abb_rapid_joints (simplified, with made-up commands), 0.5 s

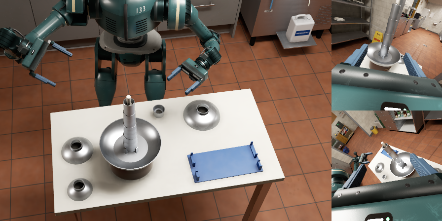R joints 74 39 -19 83 -73 94 -5, 516 -198 1292, 23 88 -42, 84 -40 -38, 110. L joints -21 30 29 140 -88 53 -37, 377 230 1068, 72 -69 -11, -69 -72 2, 90. Torso joints 414. Base. Camera 1576 140 2470, -60 2 -80, -2 100 4
T_ROB_R: MoveAbsJ [74.0,39.1,-19.0,82.8,-73.4,93.8,-4.7], v10, fine, tool0;
T_ROB_R: g_MoveTo 110.0;
T_ROB_L: MoveAbsJ [-21.3,29.7,29.1,139.7,-88.2,53.1,-36.9], v10, fine, tool0;
T_ROB_L: g_MoveTo 90.2;
Set_torso [413.7];
Set_base [0.0,0.0,0.0];

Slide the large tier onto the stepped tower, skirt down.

T_ROB_R: MoveAbsJ [74.0,39.1,-19.0,82.9,-73.4,93.8,-4.7], v10, fine, tool0;
T_ROB_L: MoveAbsJ [-39.2,21.5,43.6,132.9,-76.6,63.6,-59.3], v300, fine, tool0;
Set_base [-0.3,0.1,0.0];
